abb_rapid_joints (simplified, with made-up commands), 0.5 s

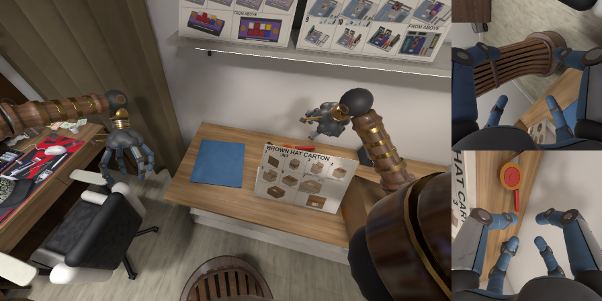R joints 88 51 -73 128 39 -102 69, 604 -535 349, 49 -22 -85, 48 -74 47, 53, tips 0 -36 179, 36 0 179, 0 36 179, -36 0 179. L joints 46 93 -110 92 121 -101 -92, 539 289 299, -67 0 -74, 53 71 -47, 129, tips 0 74 179, 75 0 179, 0 -75 178, -75 0 178. Torso joints 445. Base. Camera 111 -14 904, 61 -11 -78, -18 -98 0
T_ROB_R: MoveAbsJ [88.0,50.8,-73.2,128.4,39.1,-101.6,69.2], v10, fine, tool0;
T_ROB_R: g_MoveTo 52.9;
T_ROB_R: Set_thumb [0.0,-36.2,179.0];
T_ROB_R: Set_index [36.2,0.1,178.8];
T_ROB_R: Set_middle [-0.1,36.3,178.9];
T_ROB_R: Set_ring [-36.3,0.0,179.1];
T_ROB_L: MoveAbsJ [45.8,93.0,-110.1,92.0,121.1,-100.7,-92.3], v10, fine, tool0;
T_ROB_L: g_MoveTo 129.2;
T_ROB_L: Set_thumb [0.0,74.2,178.6];
T_ROB_L: Set_index [74.7,0.1,178.8];
T_ROB_L: Set_middle [0.5,-74.6,178.5];
T_ROB_L: Set_ring [-74.8,-0.1,178.2];
Set_torso [445.3];
Set_base [0.0,0.0,0.0];

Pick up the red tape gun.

T_ROB_R: MoveAbsJ [83.3,51.3,-75.0,111.3,39.4,-94.0,64.1], v300, fine, tool0;
T_ROB_R: g_MoveTo 53.3;
T_ROB_R: Set_thumb [0.0,-36.3,179.0];
T_ROB_R: Set_index [36.7,0.1,179.2];
T_ROB_R: Set_middle [-0.1,35.8,178.5];
T_ROB_R: Set_ring [-35.8,0.0,179.4];
T_ROB_L: MoveAbsJ [45.8,93.0,-110.1,92.0,121.0,-100.6,-92.3], v10, fine, tool0;
T_ROB_L: g_MoveTo 129.8;
T_ROB_L: Set_thumb [0.0,73.6,178.6];
T_ROB_L: Set_index [75.0,0.1,178.8];
T_ROB_L: Set_middle [0.5,-75.0,178.5];
T_ROB_L: Set_ring [-75.1,-0.1,178.3];
Set_base [0.0,-0.1,0.0];
